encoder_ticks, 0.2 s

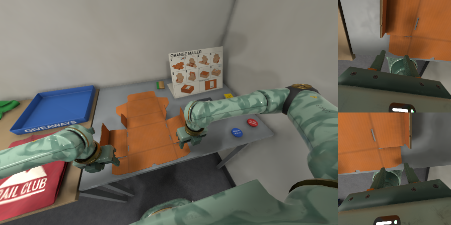R joints 79 48 -94 130 99 -98 109, 344 -161 72, 0 5 -100, 8 -100 -5, 50. L joints 73 51 -88 131 98 -101 106, 345 172 71, 1 -7 -100, -9 -99 7, 50. Torso joints 316. Base. Head -16 49. Camera 149 -21 549, 63 -18 -76, -27 -96 0
2942,2592,980,3531,3169,932,3289,50,2878,2623,1048,3537,3165,903,3257,50,316,0,0,2048,1871,2607

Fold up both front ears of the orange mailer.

2902,2590,973,3502,3117,958,3259,50,2840,2615,1042,3509,3113,929,3232,50,316,0,0,2048,1871,2607
